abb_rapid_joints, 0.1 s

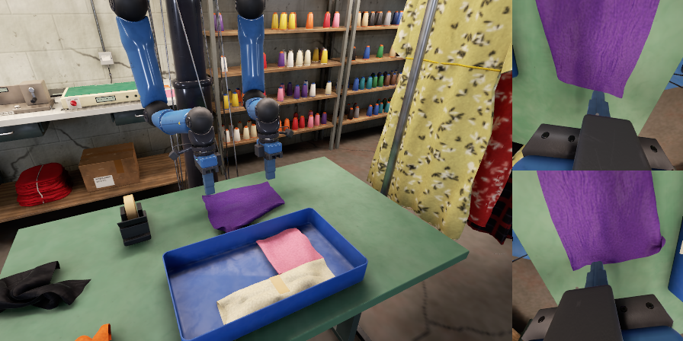R joints -16 6 101 -2 -100 -75, 485 -111 60, 13 0 -99, 99 0 13, 0. L joints -17 6 101 -2 -100 -74, 485 103 61, 13 0 -99, -99 0 -13, 0. Torso joints 716. Base. Camera 1226 -285 548, -79 36 -49, 42 91 -1
T_ROB_R: MoveAbsJ [-15.6,5.9,101.2,-2.0,-99.7,-75.1], vmax, fine, tool0;
T_ROB_R: g_MoveTo 0.0;
T_ROB_L: MoveAbsJ [-16.5,6.4,100.8,-2.0,-99.8,-74.1], vmax, fine, tool0;
T_ROB_L: g_MoveTo 0.0;
Set_torso [716.3];
Set_base [0.0,0.0,0.0];

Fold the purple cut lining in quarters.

T_ROB_R: MoveAbsJ [-15.5,6.2,100.7,-1.7,-100.1,-75.1], vmax, fine, tool0;
T_ROB_R: g_MoveTo 11.0;
T_ROB_L: MoveAbsJ [-16.5,6.6,100.2,-1.9,-100.2,-74.1], vmax, fine, tool0;
T_ROB_L: g_MoveTo 11.0;
Set_base [0.1,0.0,0.0];
